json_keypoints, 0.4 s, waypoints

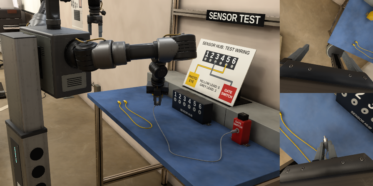R 492 -236 947, 25 23 -94, 66 -75 -1, 13. L 513 387 1235, 0 0 -100, 0 -100 0, 110. Base. Camera -560 -1304 1478, 62 72 -31, 76 -65 2
{"right": {"points": [461.9, -263.1, 1059.9, 481.1, -223.3, 947.1, 502.8, -248.0, 946.9]}, "left": {"points": [513.1, 387.5, 1354.9, 513.1, 322.5, 1234.9, 513.0, 452.5, 1234.9]}, "base": [0.0, 0.0, 0.000]}

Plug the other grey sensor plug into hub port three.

{"right": {"points": [472.6, -256.6, 1059.3, 509.6, -236.8, 946.5, 514.4, -256.2, 946.4]}, "left": {"points": [513.1, 387.6, 1354.7, 513.0, 322.6, 1234.8, 513.0, 452.6, 1234.7]}}
